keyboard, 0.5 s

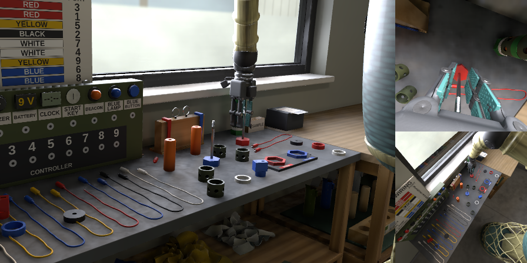R 168 341 1527, 0 100 0, 72 0 70, 30. Base. Camera 423, 1 24 97, 100 -5 0

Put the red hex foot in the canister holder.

> f19
